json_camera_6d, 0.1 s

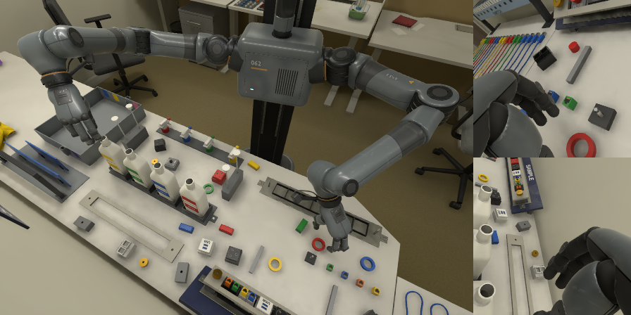R -406 -73 661, 1 60 80, 42 72 -55, 38, tips 17 19 124, 26 74 125, 6 74 125, -13 40 66. L 271 243 717, 0 60 80, -49 -70 52, 54, tips 17 -12 124, 27 -82 125, 6 -82 124, -13 -40 66. Base. Camera 794, 0 -61 -79
{"right": {"position": [-0.406, -0.073, 0.661], "rotation": [0.906, -0.342, 0.248, 0.422, 0.722, -0.549], "gripper": 0.038, "thumb": [0.017, 0.019, 0.124], "index": [0.026, 0.074, 0.125], "middle": [0.006, 0.074, 0.125], "ring": [-0.013, 0.040, 0.066]}, "left": {"position": [0.271, 0.243, 0.717], "rotation": [-0.871, 0.393, -0.293, -0.491, -0.696, 0.525], "gripper": 0.054, "thumb": [0.017, -0.012, 0.124], "index": [0.027, -0.082, 0.125], "middle": [0.006, -0.082, 0.124], "ring": [-0.013, -0.040, 0.066]}, "base": [0.000, 0.000, 0.000]}

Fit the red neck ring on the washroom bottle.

{"right": {"position": [-0.406, -0.074, 0.661], "rotation": [0.906, -0.342, 0.248, 0.422, 0.722, -0.549], "gripper": 0.038, "thumb": [0.017, 0.019, 0.124], "index": [0.026, 0.074, 0.125], "middle": [0.006, 0.074, 0.125], "ring": [-0.013, 0.040, 0.066]}, "left": {"position": [0.271, 0.252, 0.726], "rotation": [-0.872, 0.393, -0.293, -0.490, -0.696, 0.525], "gripper": 0.054, "thumb": [0.017, -0.011, 0.124], "index": [0.027, -0.082, 0.125], "middle": [0.006, -0.082, 0.124], "ring": [-0.013, -0.040, 0.066]}, "base": [0.000, 0.000, 0.000]}
